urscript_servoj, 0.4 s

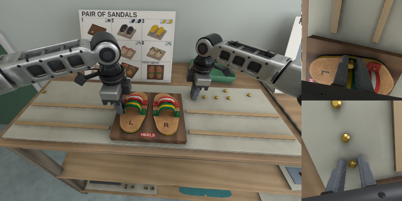R joints 78 25 -82 68 79 -88 -47, 549 -152 26, 0 1 -100, -100 1 0, 24. L joints 78 36 -80 105 81 -95 -24, 425 124 68, 0 -1 -100, 100 -2 0, 13. Torso joints 352. Base. Head 3 46. Camera 121 4 426, 69 4 -72, 5 -100 0
servoj([1.3535, 0.4386, -1.4310, 1.1799, 1.3777, -1.5365, -0.8265]) # right
rq_move(200) # right
servoj([1.3557, 0.6328, -1.3968, 1.8284, 1.4209, -1.6523, -0.4124]) # left
rq_move(224) # left
set_torso([0.352])
set_base([0.000, 0.000, 0.0000])
set_head([0.0526, 0.8022])

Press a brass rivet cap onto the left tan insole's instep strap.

servoj([1.3509, 0.6393, -1.3968, 1.8345, 1.4181, -1.6485, -0.4134]) # left
rq_move(255) # left
set_base([0.000, 0.000, 0.0001])
set_head([0.0508, 0.8011])
